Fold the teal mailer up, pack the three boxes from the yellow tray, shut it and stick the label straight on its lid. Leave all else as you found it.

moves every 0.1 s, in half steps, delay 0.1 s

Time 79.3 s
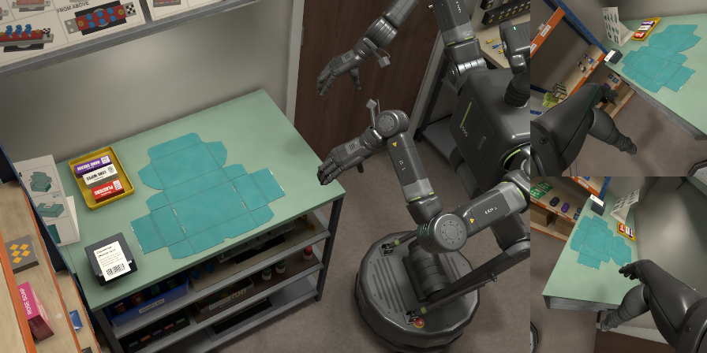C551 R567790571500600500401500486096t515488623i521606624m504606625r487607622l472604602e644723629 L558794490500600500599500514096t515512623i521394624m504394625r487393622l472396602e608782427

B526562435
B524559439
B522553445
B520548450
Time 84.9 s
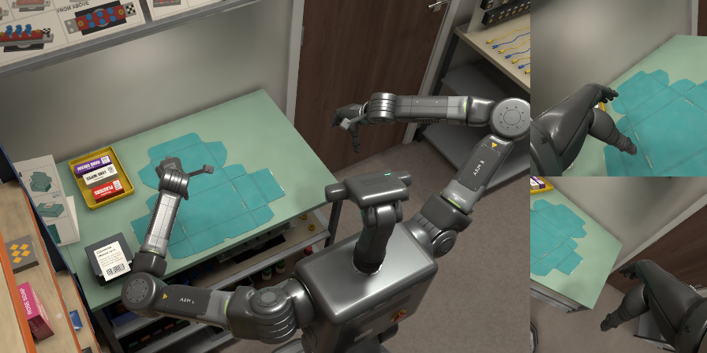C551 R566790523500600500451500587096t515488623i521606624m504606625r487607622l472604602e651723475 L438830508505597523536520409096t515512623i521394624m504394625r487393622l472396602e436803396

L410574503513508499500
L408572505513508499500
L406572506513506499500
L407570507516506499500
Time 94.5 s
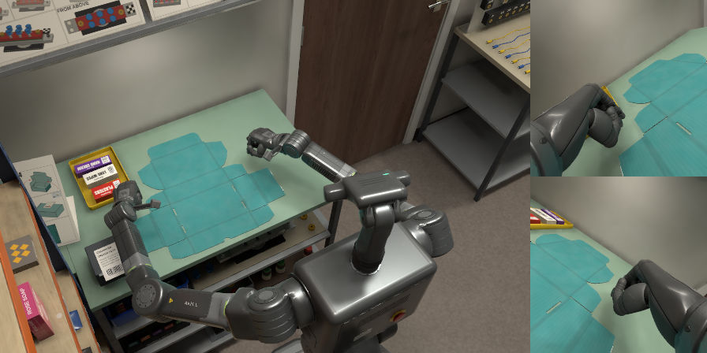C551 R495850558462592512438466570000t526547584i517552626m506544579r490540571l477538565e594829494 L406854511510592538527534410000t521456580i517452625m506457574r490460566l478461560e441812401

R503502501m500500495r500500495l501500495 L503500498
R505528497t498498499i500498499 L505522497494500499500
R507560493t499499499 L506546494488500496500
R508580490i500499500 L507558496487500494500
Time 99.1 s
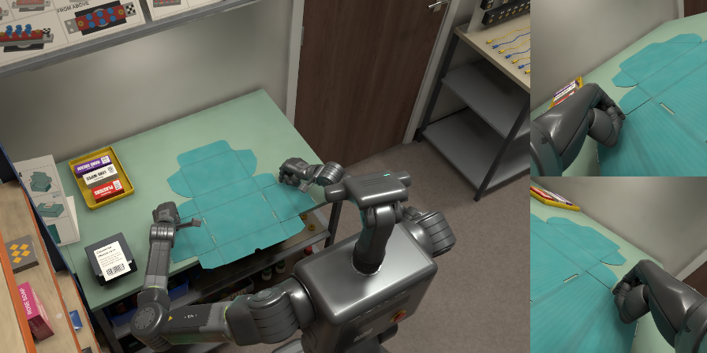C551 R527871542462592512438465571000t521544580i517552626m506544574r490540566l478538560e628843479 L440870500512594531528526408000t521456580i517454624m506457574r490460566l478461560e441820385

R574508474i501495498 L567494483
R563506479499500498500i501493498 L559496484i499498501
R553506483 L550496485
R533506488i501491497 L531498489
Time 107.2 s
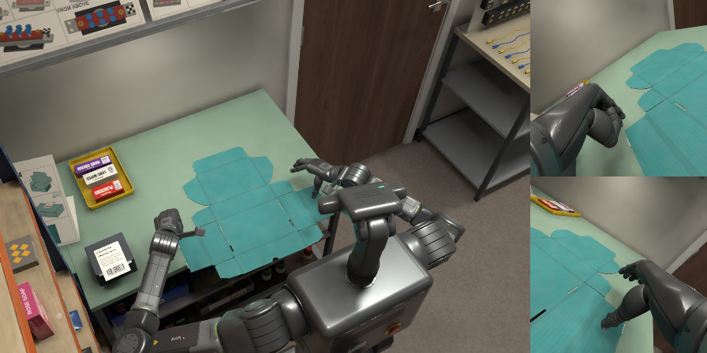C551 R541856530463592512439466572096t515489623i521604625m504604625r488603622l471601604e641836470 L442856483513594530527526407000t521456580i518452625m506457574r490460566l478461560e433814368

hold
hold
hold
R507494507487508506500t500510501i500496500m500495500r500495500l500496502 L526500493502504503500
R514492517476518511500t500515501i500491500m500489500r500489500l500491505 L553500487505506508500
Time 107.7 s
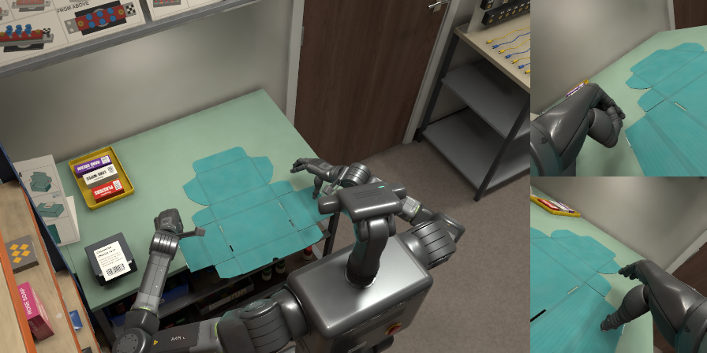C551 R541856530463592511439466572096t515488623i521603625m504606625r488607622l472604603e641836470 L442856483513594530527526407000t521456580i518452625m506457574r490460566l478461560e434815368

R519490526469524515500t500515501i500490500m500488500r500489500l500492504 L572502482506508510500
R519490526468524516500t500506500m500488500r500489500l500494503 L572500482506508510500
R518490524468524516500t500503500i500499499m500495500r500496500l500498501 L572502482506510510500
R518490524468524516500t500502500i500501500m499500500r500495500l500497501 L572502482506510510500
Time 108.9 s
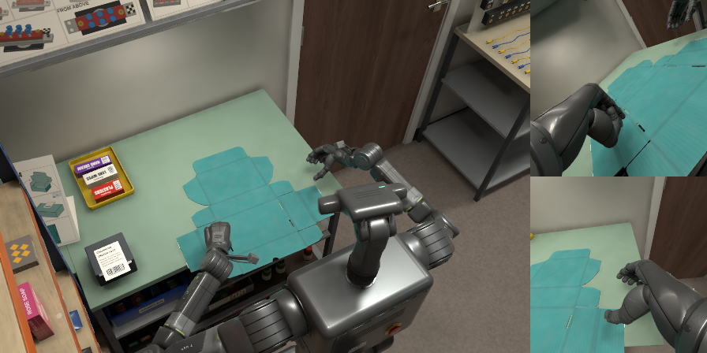C551 R549850543434572482486512598070t515505624i521589625m504590625r488590622l472592608e636837472 L481858474501591541505541409000t521456580i518452625m506457574r490460566l478461560e445831363

R517492522468524516500 L567510486e530534509
R517492522468524516500 L568516487501502502500
R512492523469522515500 L565518489
R505496523466522514500 L562524489
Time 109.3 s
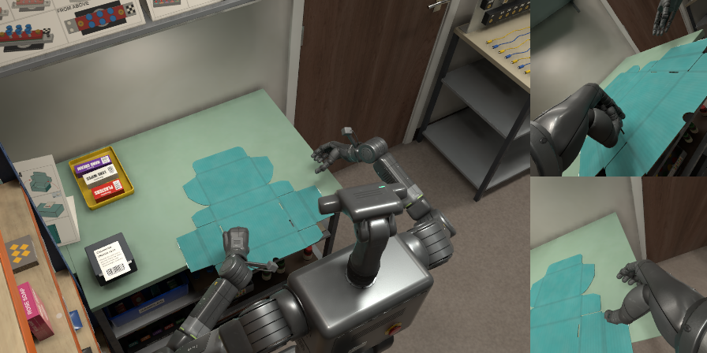C551 R552849548423560479499532595070t515505624i521589625m504590625r488590622l472592608e634837473 L494860472499591542502542409000t521456580i518452625m506457574r490460566l478461560e452838364

R489500524468524513500 L551530491
R472504527468524513500 L542536492
R461510528469524515500 L532538494
R457508530468524516500 L523534495
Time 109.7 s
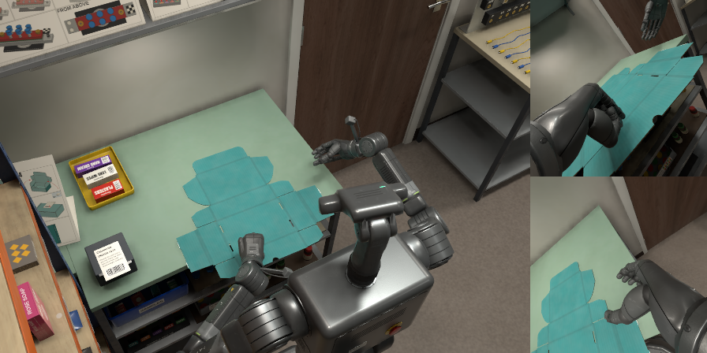C551 R550849553414547479508552585070t515505624i521589625m504590625r488590622l472592608e627837477 L504866470499591542502542409000t521456580i518452625m506457574r490460566l478461560e459845363

R457510530468524516500 L512526497
R457508530466524514500 L506516498
R458510527468524513500 L502510499
R458508527468524513500 L499510498i499500500
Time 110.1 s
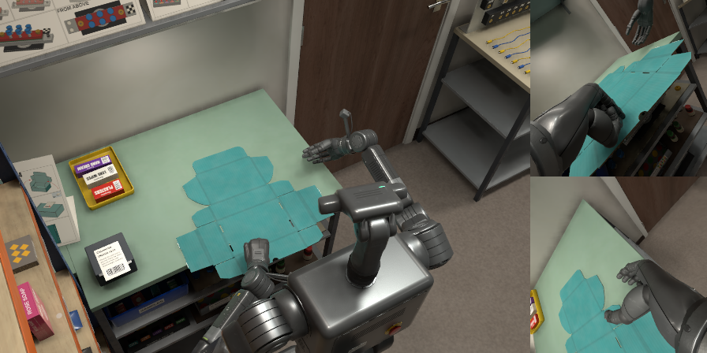C551 R541850559407533485514571569070t515505624i521589625m504590625r488590622l472592608e616836480 L506871470499591542502542409000t521456580i518452625m506457574r490460566l478461560e462846362

R458508527469524515500 L499512498
R459506529468524516500 L499512498
R458508527468524516500 L500512500
R458508527468524513500 L499510498
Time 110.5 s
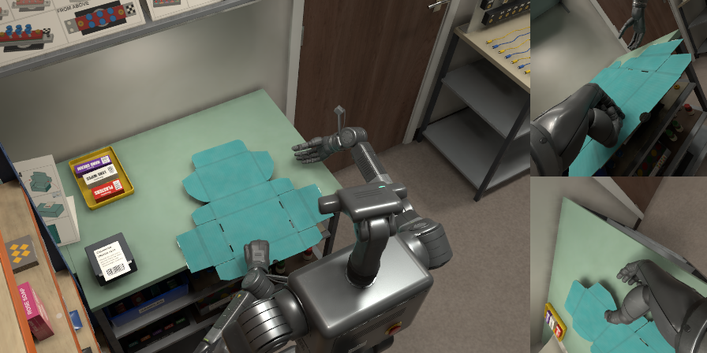C551 R532852566402519495515587548070t515505624i521589625m504590625r488590622l472592608e606834483 L506873470499591542502542409000t521456580i517452625m506457574r490460566l478461560e462847362

R458508527468524513500 L499512498
R455506522471524514500 L499510498
R436506496480516510500 L500508500
R411504469
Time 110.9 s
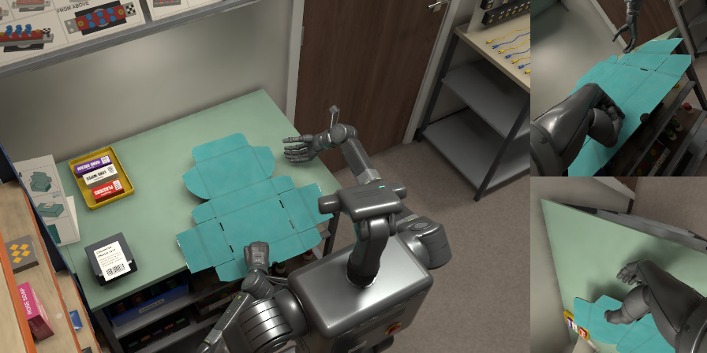C551 R525853570401511506512595530070t515505624i521589625m504590625r488590622l472592608e597831486 L506875470499591542502542409000t521456580i517452625m506457574r490460566l478461560e463847361

R398504452
R401502449 L501494497
R434500464 L501474497e487494509
L498452501
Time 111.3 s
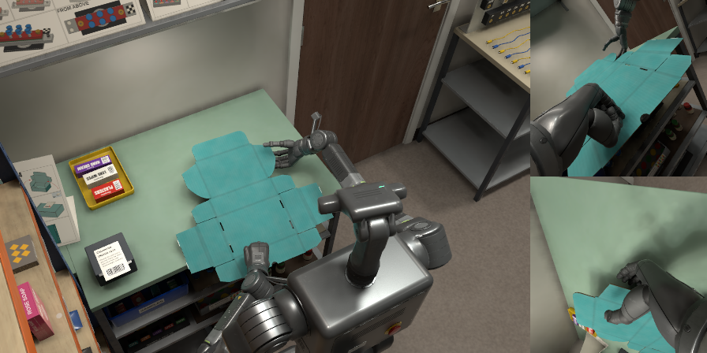C551 R506854562401510507512595528070t515505624i521589625m504590625r488590622l472592608e588833482 L506875470499591542502542409000t521456580i517452625m506457574r490460566l478461560e462847362

Rl501498501 L491442520506502501500
L484446539510504501500
L479462549519508500500
Rl500501500 L477476550526512500500
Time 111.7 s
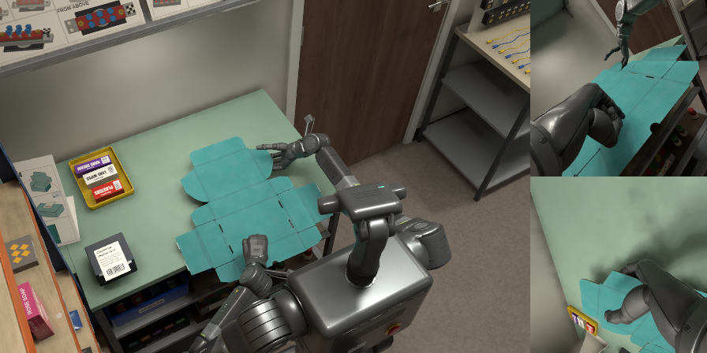C551 R504854561401511507512595528070t515505624i521589625m504590625r488590622l473590609e587833482 L504865476500588548500548412000t521456580i517452625m506457574r490460566l478461560e459845367

L476492556526512500500
L477504560523508499500
L478524559519504500500
L482542550513502499500
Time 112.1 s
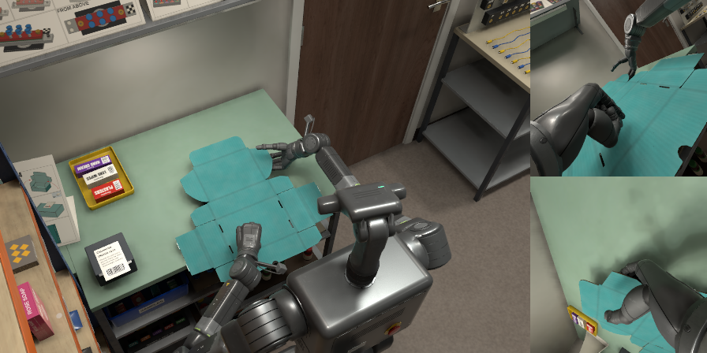C551 R504854561401511507512595528070t515505624i521589625m504590625r488590622l473591609e587833482 L500864486504580559495559420000t521456580i517452625m506457574r490460566l478461560e460845369

L491540530
Rl500502499 L496528512
L500514500
Li500499500
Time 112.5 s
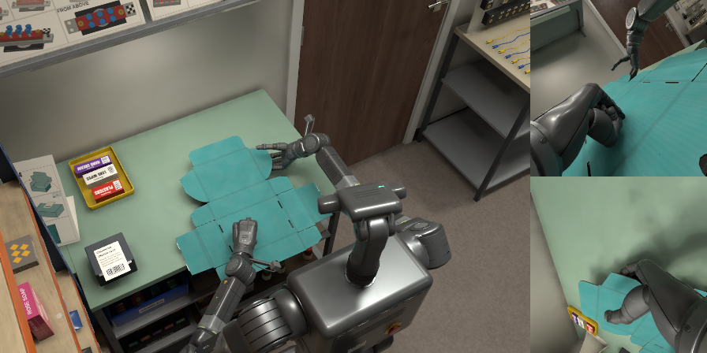C551 R504854561401511507512595528070t515505624i521589625m504590625r488590622l473591609e587833482 L498870492505577563495564423000t521456580i517452625m506457574r490460566l478461560e463848370

hold
Rl498503499
Li500498501
L500514500
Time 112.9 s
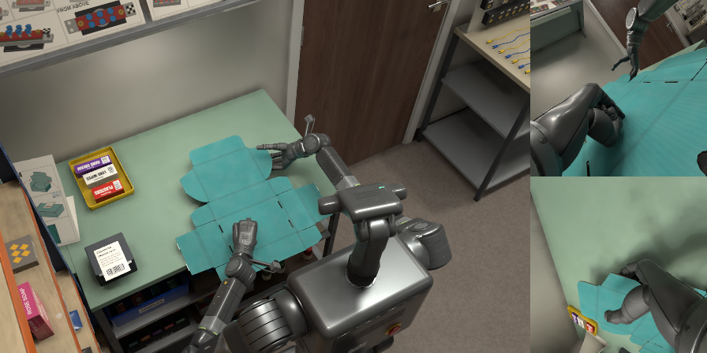C551 R504854561401510507512595528070t515505624i521589625m504590625r488590622l473591609e587833482 L498870492505577564495564423000t521456580i517453624m506457574r490460566l478461560e463848370

Rl499503499 L500518500
L499520503i500499500
hold
Rl499500500 L499518503
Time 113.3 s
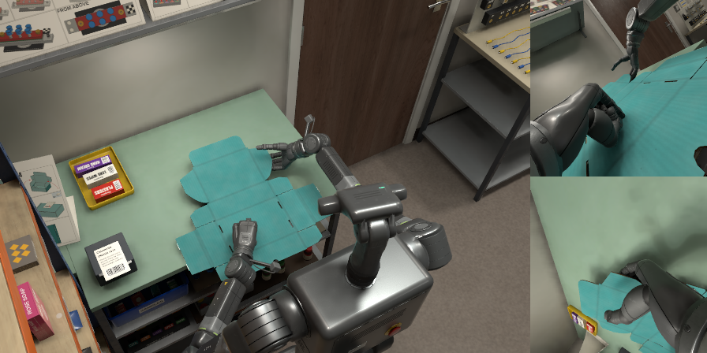C551 R504854561401510507512595528070t515505624i521589625m504590625r488590622l472594607e587833482 L498870492505577564495564423000t521456580i517452625m506457574r490460566l478461560e464848370

Rl500498501 Li499498501
Li499499500
R500498500500500500500t500503500i500497500m500497500r500498500l501500500 Li499497501
R502486492508494509500t500505500i500498500m500499500r500496500l501500500 L498522501i499498500
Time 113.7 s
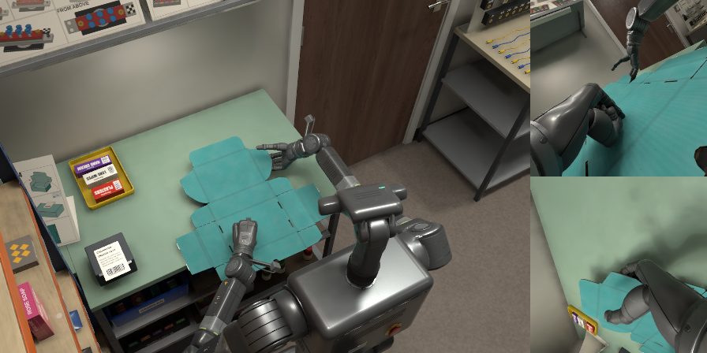C551 R504854561401510507512595528070t515505624i521589625m504590625r488590622l472594608e587833482 L498870492505577564495564423000t521456580i517452624m506457574r490460566l478461560e464848370

R505474485517488520500t500515500i500493500m500496500r500494500l500499500e533520488 L499524503
R507468481524484527500t501528496i500486499m500492499r500494500e550522492 L498526504
R509468480524482527500t503541489i500477497m500487498r500495500l499499501e545518492 Li499498501
R506474480523480528500t503531491i499481498l500492502e527518487 Li499497501
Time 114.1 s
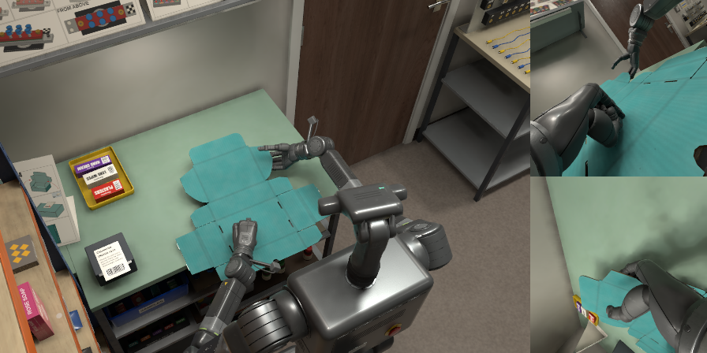C551 R505849558400498499497592540042t516525623i521581625m504583625r488584622l473593607e595837480 L498870492505576564495565424000t521456580i517452624m506457574r490460566l478461560e464848370

R504476481523480528500t499484503i500503500m500500501l500492502 L498528504
R504482483523478528500t498473508i500506502m500500502r499495500l500486501 Li500499500
R505480485523478528500t498472507i500509502m500502502r499497500l500493500
R505482485523476528500 Li500501500
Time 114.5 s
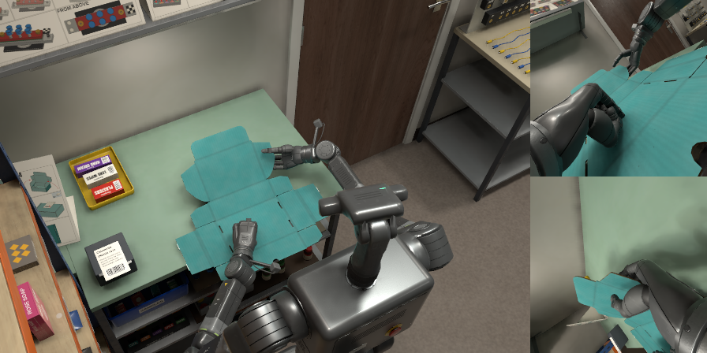C551 R507844553403481484475582552042t516522624i521578625m504579625r488580622l473582609e596839478 L498870492505576565495565424000t521456580i517450625m506457574r490460566l478461560e464849370

R504484483522476526500i500501500m500498500r500498500 Li500503499
R504484483523476525500i500499500
R504484483525476524500t500501500i500497499m500497499r501496499l500499500 Li500501499
R508480478527478520500m500496499 Li500502499
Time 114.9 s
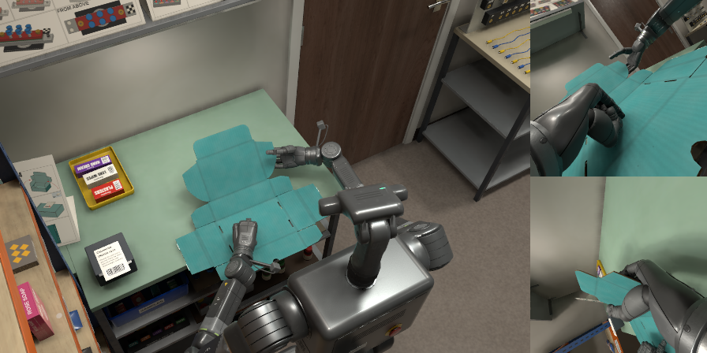C551 R508840549412469465454567558048t515516625i521579626m504579626r487579622l473580609e593838479 L498871492505576565495565424000t521456580i517451625m506457574r490460566l478461560e465849370

R512474474531480516500 L498528504i500503499
R518472465536484512500m500497500r500497500 Li500501500
R522470460537486510500 L498528504i500502500
R525472453539488508500 Li500504499
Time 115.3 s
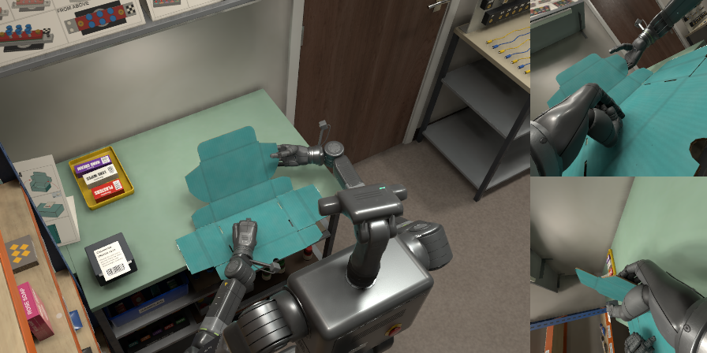C551 R511835542420470448440548564045t515517625i521577625m504576625r488577621l473580609e594839478 L498871492505576565495565424000t521456580i517451625m506457574r490460566l478461560e465849370

R525472451539492506500r500499500 Li500503499
R528478444542494506500m500499500
R529480441542494506500 L498530504
R530486440539494506500 Li500501500
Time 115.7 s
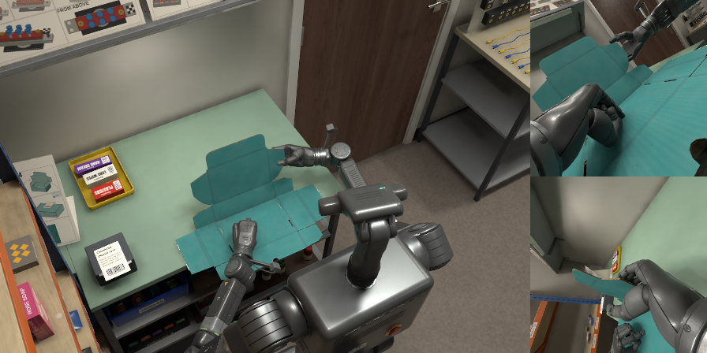C551 R516831531424483437435527571044t515517625i521577625m504576625r488577621l473580609e600845471 L498871492505576565495565424000t521456580i517452624m506457574r490460566l478461560e465849371

R529492438539496506500m501500500r500499500
R531500437539498506500m501500500
R531504437541498505500 Li500502499
R530510440541498505500m499501500 Li500503499
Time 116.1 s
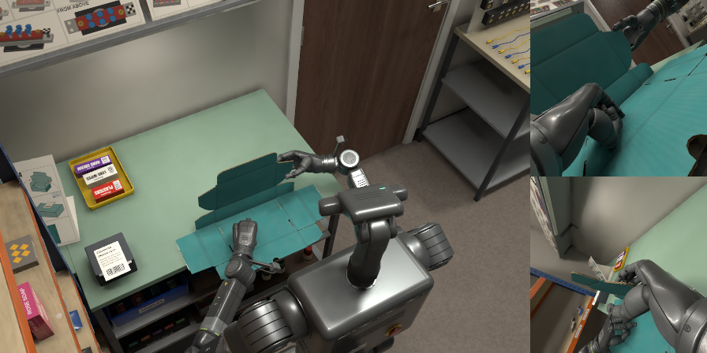C551 R522830518425499434434505575044t515517625i521577625m505576625r487578622l473580609e606851462 L498871492505576565495565424000t521456580i517451625m506457574r490460566l478461560e465849370

R530516440541500505500m499501500r500498500
R529524441541502505500
R528530439541502505500 Li501504499
R528536439539502506500
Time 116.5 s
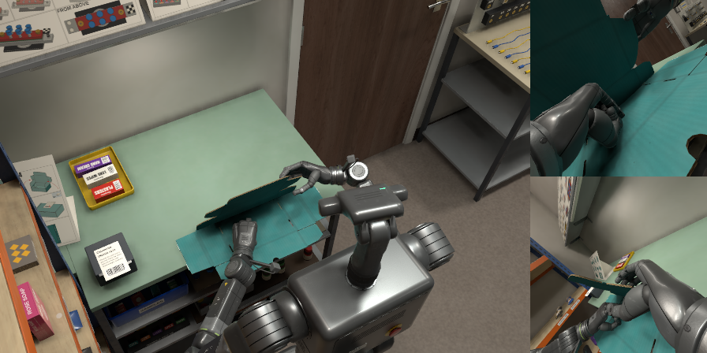C551 R528834506425516436434482573045t515517625i521577625m504577625r487578622l473580609e612855451 L498871492505576565495565424000t521456580i517451625m506457574r490460566l478461560e465849370

R526538445535502506500r501497500 Li501504499
R509518485511500502500 L498530504
R486490530482498497500 Li500504499
R471470562463496495500r500497500
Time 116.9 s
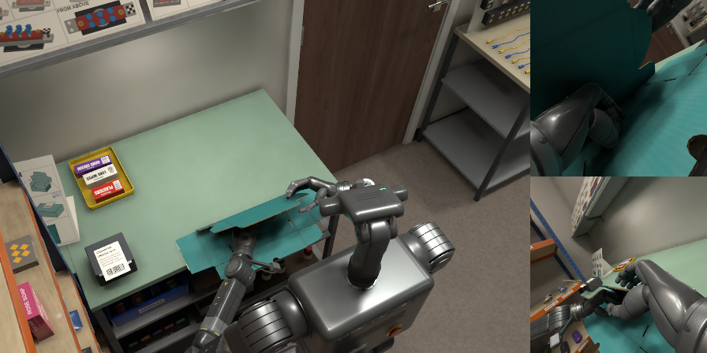C551 R532839498423524440436469570045t515517625i521577625m504577625r488577622l473580609e614857446 L498871492505576565495565424000t521456580i517450625m506457574r490460566l478461560e465849371

R469468570458496494500t500497500i500503500m500503500r500501500l500502500
R471472569459496495500r499502500 Li501505498
R475478568459498495500m500502500r499503500
R477484567459500495500r499502500 Li500503499
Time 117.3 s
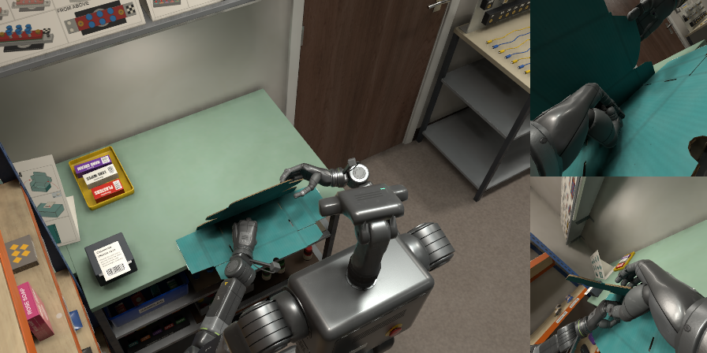C551 R526832511426509434433490574050t515515625i521579625m504579625r488578622l473581609e609852459 L498871493505576565495565424000t521456580i517453624m506457574r490460566l478461560e465849371

R479490568459502495500t500498500i500502500m500502500r500504500l500503500 Li500503499
R483496570459502495500t500495500i500505500m500505500r500507499l500505500
R489500571461502494500 Li500503499
R498506575461504494500 L498532504
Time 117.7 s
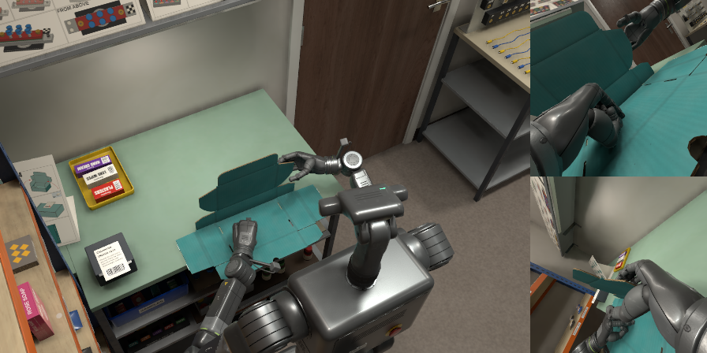C551 R523830523426492434433512573056t515512625i521582625m504583625r487584622l473585609e604847469 L498871493505576565495565424000t521456580i517452625m506457574r490460566l478461560e465849371

R508510578461504494500t500498500m500501500r500501500l500501500
R523514580461504494500t500494500i500505500m500505500r500504501l500505500
R537516583462506493500
R555518586465506494500r500503500
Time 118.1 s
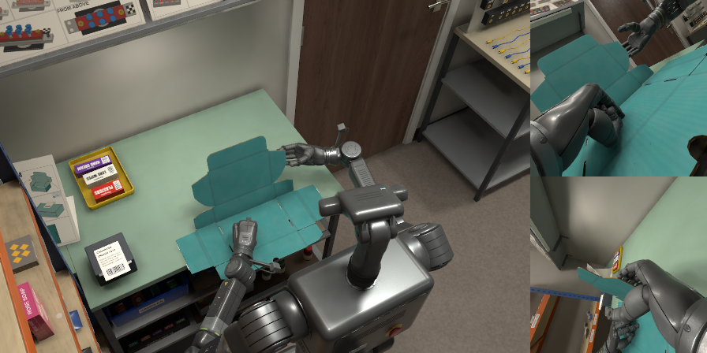C551 R525831537424478439435533569065t515507625i521586625m504587625r487588622l473590609e603840478 L498871493505576565495565424000t521456580i517452625m506457574r490460566l478461560e465849371

R571518585471506495500
R587512577481504496500
R592506562
R563500538497500499500
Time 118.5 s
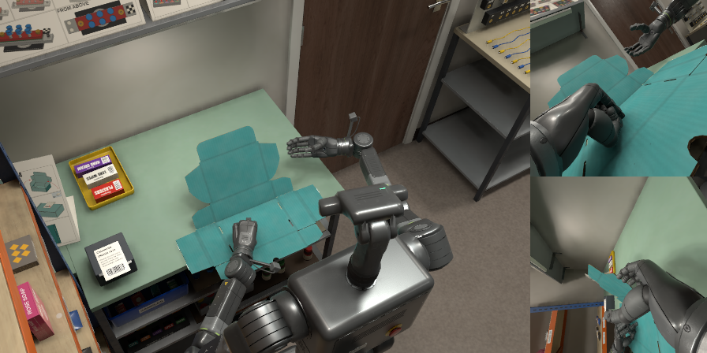C551 R540833552421470446439546564070t515504625i521589625m504589625r487590621l473591608e607830487 L498871493505576565495565424000t521456580i517452625m506457574r490460566l478461560e465849371

R528500518
R500502504
hold
hold
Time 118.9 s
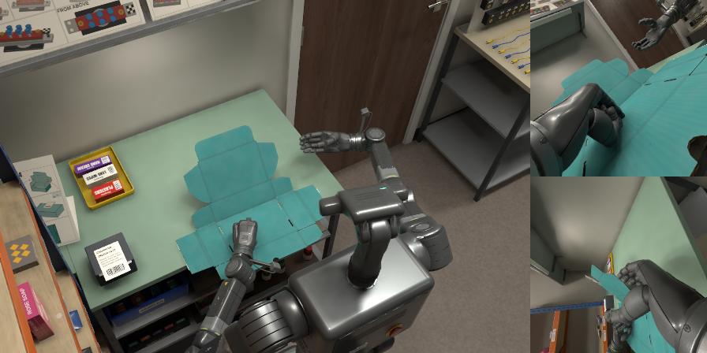C551 R546833555421470446438546564070t515504625i521589625m504589625r487590621l473591608e608827489 L498871493505576565495565424000t521456580i517452625m506457574r490460566l478461560e465849371

hold
hold
R497504507
R495506508
hold
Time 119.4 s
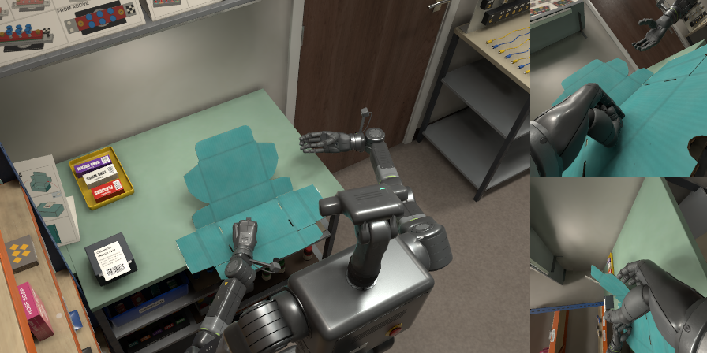C551 R546833556421470446438546564070t515504625i521589625m504589625r487590621l473591608e607827489 L498871493505576565495565424000t521456580i517452625m506457574r490460566l478461560e465849371

R496504505 Li501504498
hold
hold
Li500502499
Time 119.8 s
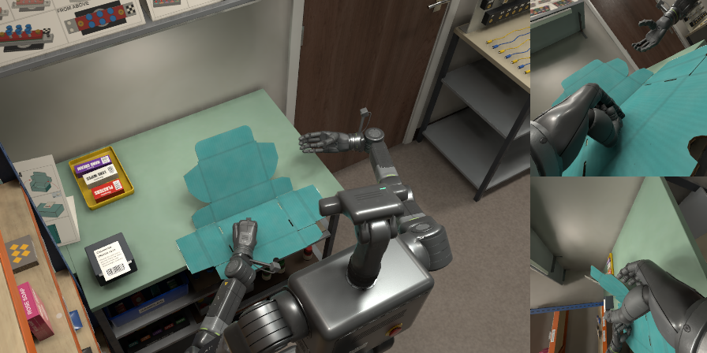C551 R545834556421470446438546564070t515504625i521589625m504589625r487590621l473591608e607826490 L498871493505576565495565424000t521456580i517451625m506457574r490460566l478461560e465849371

Rt510506501i501507499m500502500 L497532502494498502500i500501500
Rt539527496i502520496m500515500r500507500l499502500 Li501506498
Rt555553481i504539485m500539495r499519498l496510496 Li500501500
Rt545572463i504542478m501549486r497541488l492517491 Li501507498
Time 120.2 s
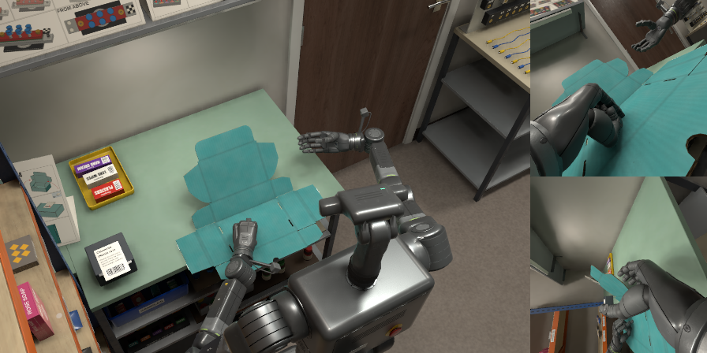C551 R546834556421470446438546564066t551526622i523609621m504606626r487597621l472594608e607826490 L498871492505576565495565424000t521456580i517451625m506457574r490460566l478461560e465849370

Rt507576453m501546478r496544479l489527480 Li501507498
Rt487553464i502514489m501523485r496533480l492521483 Li501506498
Rt483527481i501509492m500509492r498510492l494515485 L498530504i501507497
Rt491506497i498498502m500499501l497507492
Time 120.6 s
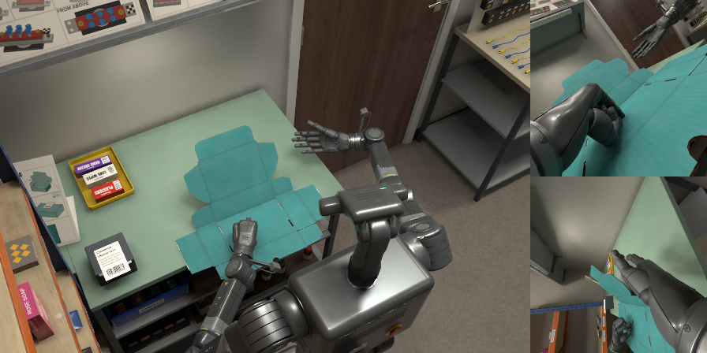C551 R546834556421470446438546564028t561601575i526640601m505648607r483641601l462618591e607826490 L498871493505576565495565424000t521456580i517452624m506457574r490460566l478461560e465849371

Rt497490508i492471520m499469518r501480514l498501498
Rt492475513i491436529m500418510r503437515l503470515 Li501506498
Rt481461511i494422520m501404477r506407484l512432505
Rt468454499i498438506m502428454r506422452l516423474
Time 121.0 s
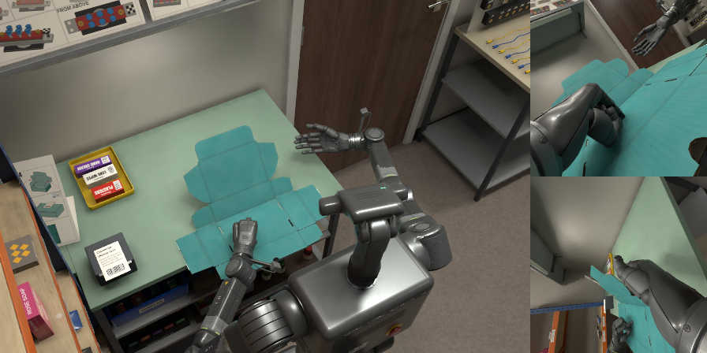C551 R546834556421470446438546564000t549581588i517586628m504572618r486578618l466589605e607826490 L498871493505576565495565424000t521456580i517453624m506457574r490460566l478461560e465849371

Rt474466494i501463496m502472458r504462449l512449458 Li501504498
Ri501486497l506484466
Rt494493497i500494498m500499492l503499488
Rt497498498i500496499r500500498l501500495
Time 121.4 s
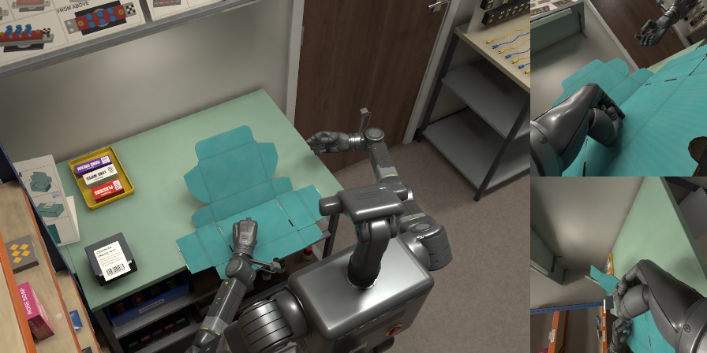C551 R546834556421470446438546564000t524547582i517550625m506544576r490540567l477538563e607826490 L498871493505576565495565424000t521456580i518453624m506457574r490460566l478461560e465849371

R505510485508504495500t498498500i500498500m500500498l501501497 L498514501
R512522464521510489500t498498499i500498500 L500492500
R520532442530512483500i500499500 L501478502488498503500
R523532433533514481500 L502474503477494508500i500504498
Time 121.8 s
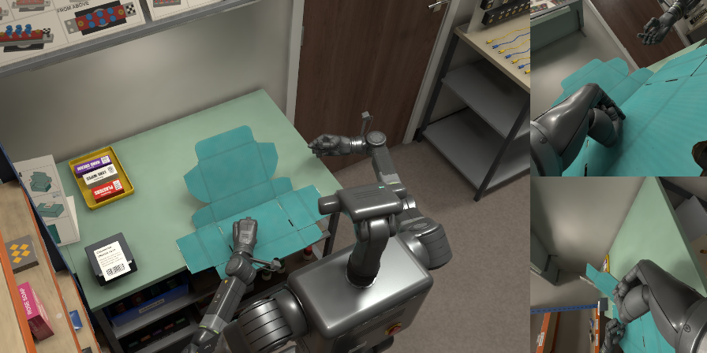C551 R547838551417481447445543572000t522545581i517547624m506544574r490540566l478539560e613837481 L498869493504579562495562422000t521457580i518456623m506457574r490460566l478461560e463847372

R523532426535514480500 L500476504468492513500i500502499
R524532423538514481500 L499484503464492514500i500499500e464462570
R523532421538514481500 L499486503462492515500
R520532420536514482500 L500486504461492513500i500498501
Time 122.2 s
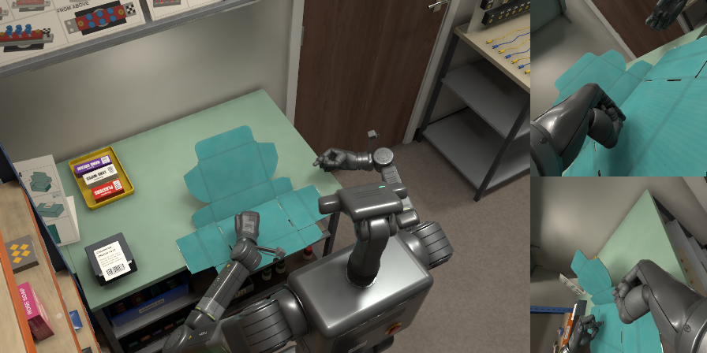C551 R552846537411505454458531585000t521544580i517547624m506544574r490540566l478539560e625848463 L497866494493590543495543410000t521457581i518457623m506457574r490460566l478461560e456841385

R515528409531512482500 L500486504461492513500
R508520390528510484500 L499486506461492513500
R504514376526510485500 L499488506465496513500i499498501
R501512369526510488500 L499490506470500509500i499498501
